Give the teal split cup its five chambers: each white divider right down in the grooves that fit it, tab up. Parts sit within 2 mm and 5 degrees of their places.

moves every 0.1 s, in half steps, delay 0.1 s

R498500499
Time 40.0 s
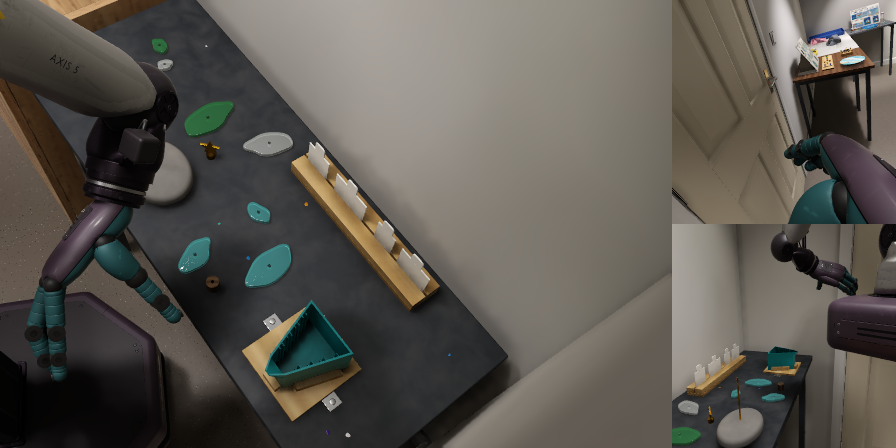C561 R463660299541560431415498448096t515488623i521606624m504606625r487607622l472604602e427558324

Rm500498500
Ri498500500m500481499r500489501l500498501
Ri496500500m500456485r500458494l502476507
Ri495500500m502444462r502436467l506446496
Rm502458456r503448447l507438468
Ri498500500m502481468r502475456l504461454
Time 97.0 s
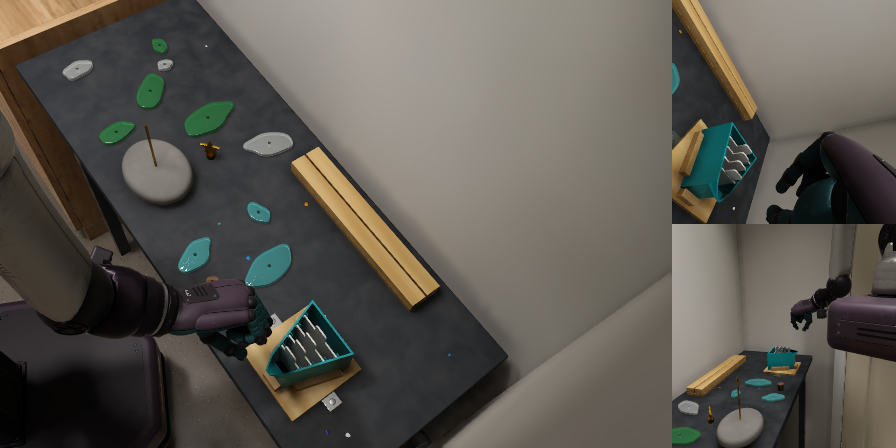C561 R494699312543583466579483559005t515532624i515561626m506543574r490540566l479539560e443571312

hold
hold
hold
hold
hold
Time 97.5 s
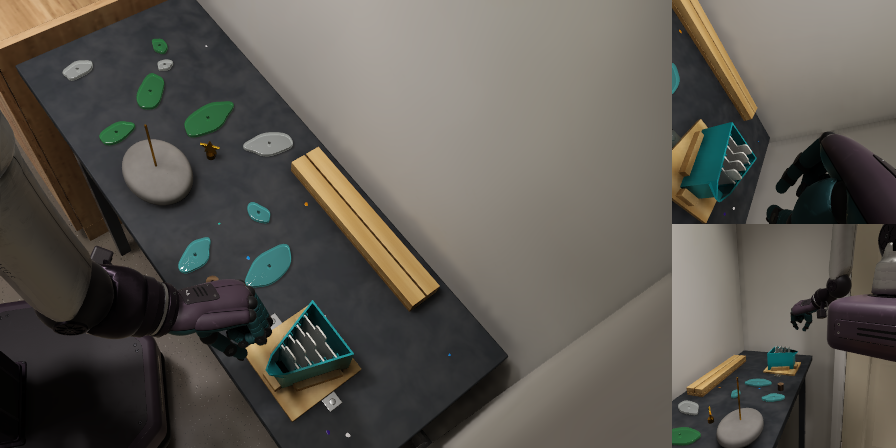C561 R494699312543583466579483559005t515532624i515561626m506543574r490540566l479539560e443571312

done
